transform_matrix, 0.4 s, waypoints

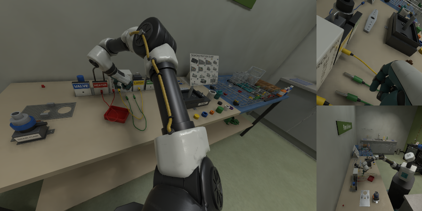R 488 -554 87, 12 -12 -99, -72 -69 -1, 12, tips 17 28 106, 17 67 108, 6 44 74, -10 40 66, -21 39 59. Base. Head -67 34. Camera 119 -87 448, 21 -76 -61, -90 -39 17
matrix: 0.679 -0.725 0.118 0.488 -0.716 -0.689 -0.115 -0.554 0.165 -0.006 -0.986 0.087; gripper: 0.012; thumb: 0.017 0.028 0.106; index: 0.017 0.067 0.108; middle: 0.006 0.044 0.074; ring: -0.010 0.040 0.066; little: -0.021 0.039 0.059
base: 0.000 0.000 0.000
head: -1.171 0.593

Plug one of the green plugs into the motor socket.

matrix: 0.679 -0.725 0.119 0.490 -0.716 -0.689 -0.115 -0.553 0.165 -0.007 -0.986 0.087; gripper: 0.013; index: 0.017 0.067 0.107; middle: 0.006 0.044 0.075
base: -0.018 -0.014 0.026
